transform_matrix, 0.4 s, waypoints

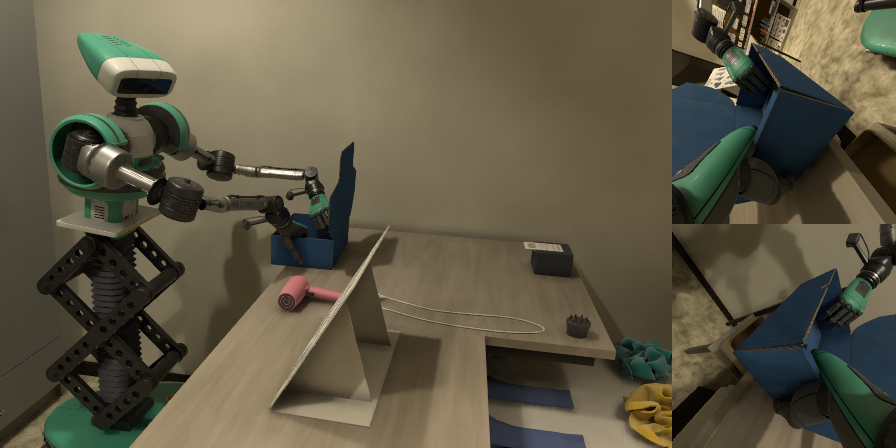R 535 119 821, 46 -11 -88, -1 99 -13, 5, tips 14 36 124, 20 56 124, 4 56 125, -12 55 121, -27 54 109. L 557 399 832, 49 0 -87, -1 100 -1, 6, tips 15 -36 124, 21 -58 125, 4 -58 124, -13 -59 120, -27 -58 110. Base. Camera 985 -1706 1462, -18 95 -27, 98 19 3
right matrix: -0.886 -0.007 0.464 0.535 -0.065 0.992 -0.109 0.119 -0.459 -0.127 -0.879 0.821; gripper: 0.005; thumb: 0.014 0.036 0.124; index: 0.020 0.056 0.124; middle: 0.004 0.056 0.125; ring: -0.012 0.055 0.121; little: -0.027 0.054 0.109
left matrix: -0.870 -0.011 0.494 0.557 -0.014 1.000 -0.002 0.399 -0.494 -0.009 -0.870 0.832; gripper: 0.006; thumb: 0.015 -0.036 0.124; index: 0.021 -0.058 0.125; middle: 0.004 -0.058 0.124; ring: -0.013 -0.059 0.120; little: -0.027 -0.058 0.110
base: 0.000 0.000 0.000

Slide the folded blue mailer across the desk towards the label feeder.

right matrix: -0.875 -0.004 0.484 0.536 -0.069 0.991 -0.117 0.118 -0.479 -0.136 -0.867 0.809; gripper: 0.000; thumb: 0.017 0.053 0.118; index: 0.021 0.049 0.121; middle: 0.005 0.051 0.123; ring: -0.012 0.054 0.121; little: -0.027 0.055 0.109
left matrix: -0.872 -0.009 0.489 0.558 -0.013 1.000 -0.003 0.400 -0.489 -0.009 -0.872 0.812; gripper: 0.000; thumb: 0.016 -0.041 0.123; index: 0.021 -0.056 0.124; middle: 0.004 -0.057 0.124; ring: -0.013 -0.060 0.121; little: -0.027 -0.057 0.109
